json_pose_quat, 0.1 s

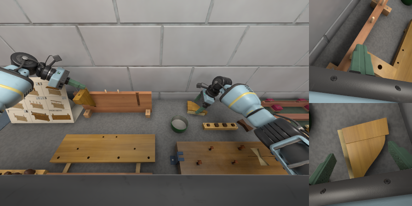R 608 -290 873, 6 34 -94, 98 -20 0, 103. L 588 391 1052, 21 -67 -71, -94 -34 4, 0. Base. Head 0 47. Camera 139 -1 1400, 68 0 -73, 0 -100 0
{"right": {"position": [0.608, -0.290, 0.873], "rotation": [0.114, -0.761, -0.624, -0.135], "gripper": 0.103}, "left": {"position": [0.588, 0.391, 1.052], "rotation": [0.233, 0.761, -0.526, 0.300], "gripper": 0.000}, "base": [0.000, 0.000, 0.000], "head": [0.000, 0.820]}

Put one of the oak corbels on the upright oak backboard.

{"right": {"position": [0.610, -0.290, 0.875], "rotation": [0.113, -0.761, -0.624, -0.135]}, "left": {"position": [0.589, 0.389, 1.031], "rotation": [0.230, 0.768, -0.527, 0.283]}}
